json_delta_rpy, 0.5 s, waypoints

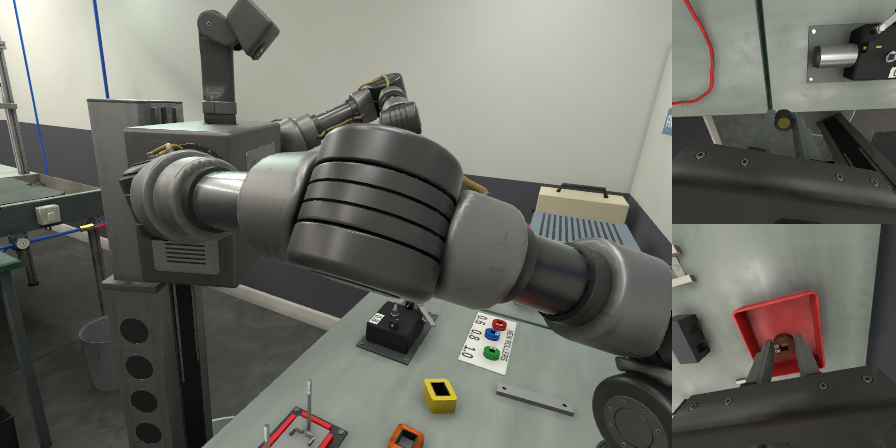R 581 -509 41, 0 0 -100, 91 -42 0, 28. L 443 144 150, 0 0 -100, -66 -75 0, 26. Base. Camera 340 -759 466, -6 95 -30, 100 8 4

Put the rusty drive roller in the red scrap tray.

{"right": {"position": {"x": -0.3, "y": 1.2, "z": -21.1}, "rotation": {"roll": 0.0, "pitch": -0.2, "yaw": -0.1}, "grip": 0.00}, "left": {"position": {"x": -0.6, "y": 0.6, "z": 0.4}, "grip": 0.01}, "base": {"forward": 0.1, "left": 0.0, "turn_left": 0.0}}
